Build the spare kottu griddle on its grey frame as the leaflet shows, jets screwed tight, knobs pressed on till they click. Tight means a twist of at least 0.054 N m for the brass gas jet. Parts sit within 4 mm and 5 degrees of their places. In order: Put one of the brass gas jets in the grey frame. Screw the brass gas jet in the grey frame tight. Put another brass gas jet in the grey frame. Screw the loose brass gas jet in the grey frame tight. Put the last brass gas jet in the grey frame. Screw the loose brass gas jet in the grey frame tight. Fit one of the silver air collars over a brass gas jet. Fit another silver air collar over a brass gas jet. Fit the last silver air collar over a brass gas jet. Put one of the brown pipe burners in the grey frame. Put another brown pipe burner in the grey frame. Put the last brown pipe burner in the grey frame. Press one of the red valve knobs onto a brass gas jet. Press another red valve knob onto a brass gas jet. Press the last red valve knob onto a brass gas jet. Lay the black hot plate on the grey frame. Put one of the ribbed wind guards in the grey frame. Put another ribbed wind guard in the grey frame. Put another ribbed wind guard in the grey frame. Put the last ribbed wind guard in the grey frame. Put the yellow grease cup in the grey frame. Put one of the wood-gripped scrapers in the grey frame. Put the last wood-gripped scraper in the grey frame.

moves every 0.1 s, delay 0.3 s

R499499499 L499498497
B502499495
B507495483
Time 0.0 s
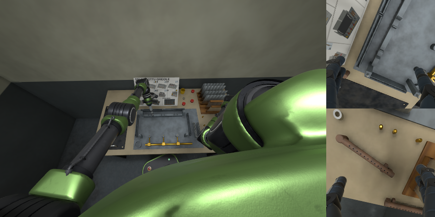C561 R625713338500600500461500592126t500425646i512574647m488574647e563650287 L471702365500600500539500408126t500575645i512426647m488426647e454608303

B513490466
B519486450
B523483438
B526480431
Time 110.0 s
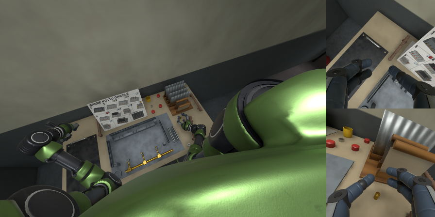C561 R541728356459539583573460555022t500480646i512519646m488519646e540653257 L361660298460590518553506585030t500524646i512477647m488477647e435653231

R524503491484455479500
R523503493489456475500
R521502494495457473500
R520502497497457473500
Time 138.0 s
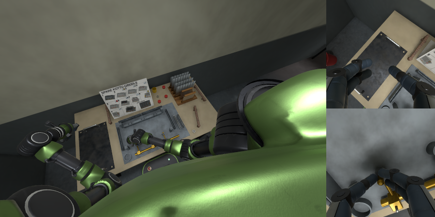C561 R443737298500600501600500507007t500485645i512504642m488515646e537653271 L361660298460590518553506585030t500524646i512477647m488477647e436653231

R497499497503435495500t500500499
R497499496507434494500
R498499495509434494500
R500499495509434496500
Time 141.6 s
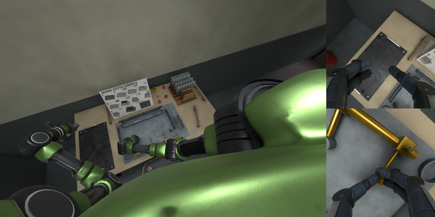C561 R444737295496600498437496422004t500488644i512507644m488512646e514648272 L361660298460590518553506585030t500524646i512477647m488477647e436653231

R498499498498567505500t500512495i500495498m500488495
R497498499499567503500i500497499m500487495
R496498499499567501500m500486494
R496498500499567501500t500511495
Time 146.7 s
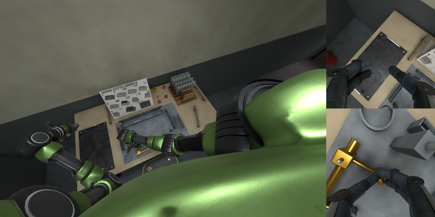C561 R443737295484599504405484526006t500486644i512504642m488515647e512646277 L361660298460590518553506585030t500524646i512477647m488477647e436653231

R503499500505433491500
R503499501507434491500
R502499501508434492500i500504501
R503500501507434496500
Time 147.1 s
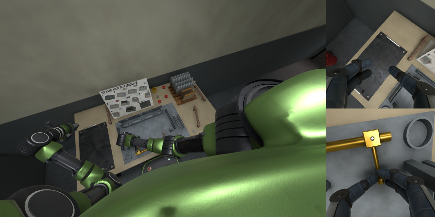C561 R444737295490599495414489450007t500486644i512504642m488515647e513647274 L361660298460590518553506585030t500524646i512477647m488477647e436653231

R503500502505434498500t500498501i500506503m500499500
R503499502502447500500i500506504
R502499501501468500500t500503499i500502502m500496499
R501499500t500510496i500495498m500492497
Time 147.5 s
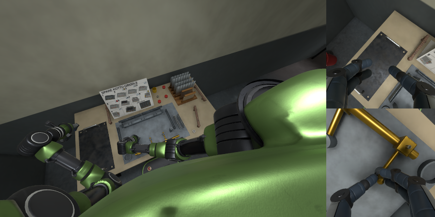C561 R444737296500600499474499403009t500485644i512508644m488515647e520649271 L362660298460590518553506585030t500524646i512477647m488477647e436653231

Rt500503500i500499500m500496500
Rt500497501i500502501m500501500
Rt500503499i500499500m500495498
Rt500510495i500493497m500490496
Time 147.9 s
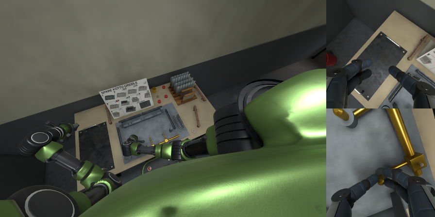C561 R444737296501600500502500400005t500488644i512508645m488512646e525651270 L361660298460590518553506585030t500524646i512477647m488477647e435653231

Rt500514493i500489495m500488495
R501499499500514501500t500513494
R501499497500535501500i500495498
R500499496499554501500m500488496
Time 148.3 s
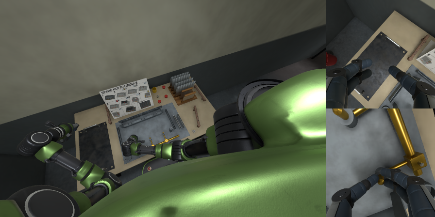C561 R444737296500600500502500400002t500489643i512504643m488511646e525651270 L361660298460590518553506585030t500524646i512477647m488477647e436653231

R500499496496563502500i500499500m500488495
R500499497493566504500
R500499498492567507500
R499499498493567508500
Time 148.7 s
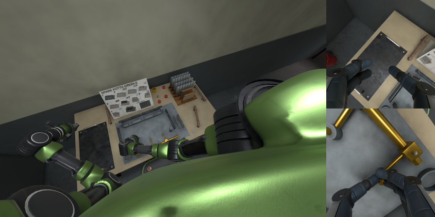C561 R444737295498600499453498412000t500489643i512500642m488511646e516648271 L361660297460590518553507585030t500524646i512477647m488477647e436653231

R499499498496567507500
R498498498498567505500
R497498498499567502500
R497498499499567501500
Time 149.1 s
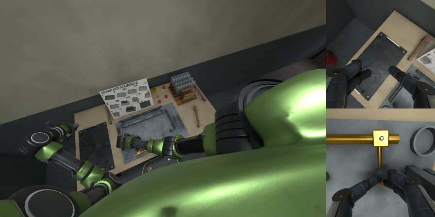C561 R444737295487599497405486471000t500490643i512500642m488511646e513647275 L361660297460590518553506585030t500524646i512477647m488477647e436653231

R496499500499567500500
R497499501500567501500t500510496m500486494
R497498502500567501500
R498498502500567501500
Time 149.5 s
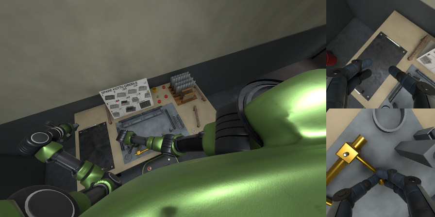C561 R442737295486599508413484546000t500490643i512500642m488512646e512646277 L361660297460590518553506585030t500524646i512477647m488477647e436653231

R498499503499567501500
R499499504498567501500
R500499504496567501500
R501499505493567503500
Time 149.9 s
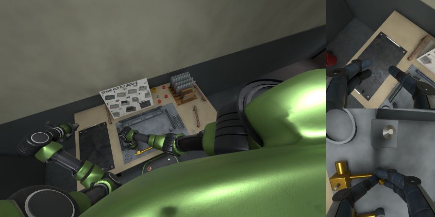C561 R441737295496599516471484594000t500490643i512500642m488512646e515647278 L361660298460590518553506585030t500524646i512477647m488477647e436653231

R503499505490567505500t500511496i500498500
R504499505491567507500
R505499504494567507500m500485494
R505499504497565506500t500512495i500498499
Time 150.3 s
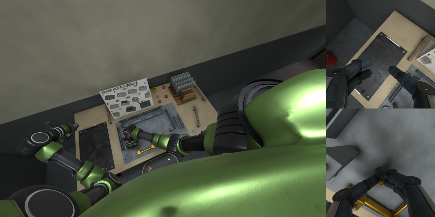C561 R442737297505600508547491588000t500490643i512500642m488512646e523650277 L361660298460590518553506585030t500524646i512477647m488477647e436653231

R505500503499562504500t500513494
R504500503501553502500t500509496m500492496
R503500503501535502500t500503499i500501500m500499499
Rt500499500i500502501m500503501
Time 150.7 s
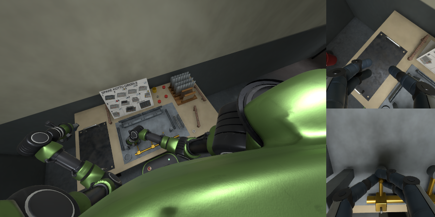C561 R442737297502600499595499531000t500488644i512499642m488509645e534653273 L361660298460590518553506585030t500524646i512477647m488477647e436653231

Rt500498500i500504501m500503501
Rt500497500i500504501m500504501
Rm500502500
hold
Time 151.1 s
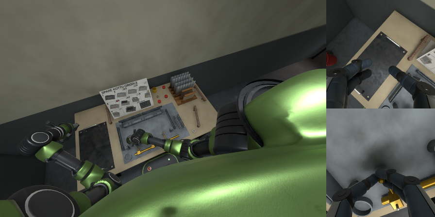C561 R443737297500600499600500501002t500487645i512500642m488512646e538653271 L361660298460590518553506585030t500524646i512477647m488477647e436653231

R501499499i500505501
R501499499501495500500i500509502m500501500
R500499499501479500500t500499501i500510503
R499499500500463500500m500502501
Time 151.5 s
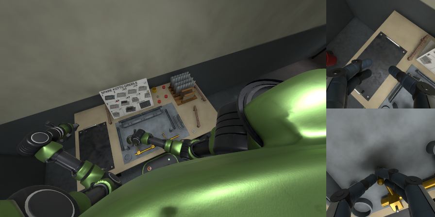C561 R443737298500600500600500501007t500485645i512504643m488513646e538653271 L361660298460590518553506585030t500524646i512477647m488477647e436653231

R498499500500448499500i500505502
R497499498501438497500m500501500
R497499497502444497500
R498499498502463498500
